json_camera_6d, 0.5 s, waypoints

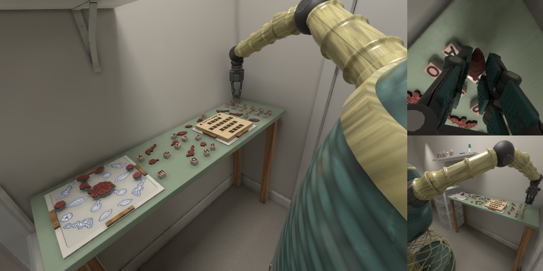R 203 -252 1150, 8 86 51, 97 5 -24, 19. Base. Camera 453, -8 -86 -51
{"arm": {"position": [0.203, -0.252, 1.150], "rotation": [0.231, -0.513, 0.827, 0.970, 0.050, -0.240], "gripper": 0.019}, "base": [0.000, 0.000, 0.000]}

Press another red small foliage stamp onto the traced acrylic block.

{"arm": {"position": [0.101, -0.171, 1.008], "rotation": [-0.318, -0.448, 0.836, 0.944, -0.229, 0.236], "gripper": 0.000}, "base": [0.000, 0.000, 0.000]}
